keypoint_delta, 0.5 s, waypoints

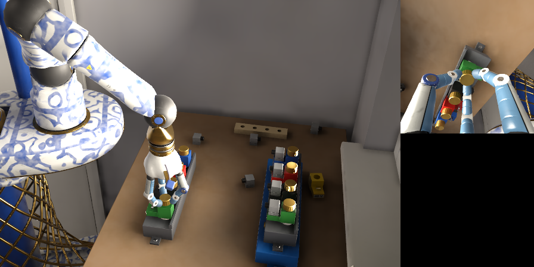R -88 836 909, 0 100 0, -96 0 28, 23, tips 0 -20 146, 17 9 146, -17 10 146. Base. Camera 1758, 0 58 82, 100 0 0

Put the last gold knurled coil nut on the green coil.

R500501500466499485535499516t500511495i486493492m513491493 B500500500
